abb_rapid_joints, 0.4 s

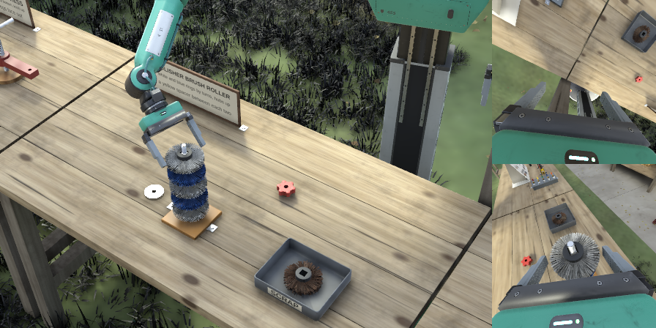R joints 32 74 -55 78 -40 49 -90, 575 -505 234, 43 67 -61, 84 -54 0, 110. L joints 96 57 -84 122 99 -98 66, 475 249 486, 0 0 -100, 0 -100 0, 110. Torso joints 855. Camera 1862 150 1518, -69 -26 -68, -32 95 -3
T_ROB_R: MoveAbsJ [31.7,74.4,-54.5,78.5,-39.8,49.2,-90.3], vmax, fine, tool0;
T_ROB_R: g_MoveTo 110.0;
T_ROB_L: MoveAbsJ [96.2,57.2,-83.8,122.1,98.9,-97.8,65.7], vmax, fine, tool0;
T_ROB_L: g_MoveTo 110.0;
Set_torso [854.8];

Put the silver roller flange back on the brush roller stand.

T_ROB_R: MoveAbsJ [24.6,79.3,-52.3,75.8,-30.3,49.8,-98.1], vmax, fine, tool0;
T_ROB_L: MoveAbsJ [96.2,57.2,-83.8,122.0,98.9,-97.8,65.6], vmax, fine, tool0;
